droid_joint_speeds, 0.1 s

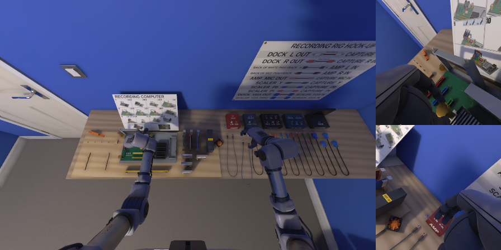R joints -7 27 123 29 -75 0, 432 -330 246, 0 0 -100, 96 26 0, 62, tips 15 8 124, 24 85 125, 5 85 125, -11 40 66, -27 38 59. L joints 7 -1 74 -38 -74 82, 462 358 85, -1 0 -100, -28 -96 0, 10, tips 15 -28 124, 22 -62 126, 5 -44 70, -11 -40 62, -27 -38 56. Torso joints 776. Base. Head 0 66. Camera 220 0 926, 41 0 -91, 0 -100 0

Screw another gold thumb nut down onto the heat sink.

[0.00, -0.01, 0.00, -0.01, 0.00, -0.01, 0.36, 0.000, 0.000, 0.000, 0.000, 0.000, 0.000, 0.000, 0.000, 0.000, 0.000, 0.000, 0.000, 0.000, 0.000, 0.000, -0.46, 0.38, 0.66, 1.22, 1.00, -2.29, 1.00, 0.007, -0.014, 0.001, 0.000, 0.016, 0.002, 0.000, 0.000, -0.015, 0.000, 0.000, -0.015, -0.001, 0.000, -0.016, 0.000, 0.000, 0.000, 0.00, 0.00, 0.00]
